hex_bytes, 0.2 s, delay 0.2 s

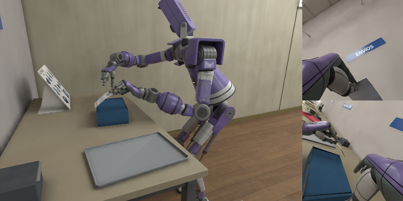R -276 262 1248, -9 96 -28, -31 -29 -90, 58, tips 15 -3 125, 15 97 125, 6 44 74, -10 40 66. L -209 258 1029, -90 33 -27, 27 94 21, 0, tips 16 -41 124, 17 -52 126, 6 -45 64, -10 -42 57. Base. Camera 1230, 0 29 96, 100 1 0

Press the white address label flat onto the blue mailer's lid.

7F98CB8647F67F981A64980080080080080080080080080080080080096086C7AF7FD81A7EDFEC800800800800800800800800800800800800800800800
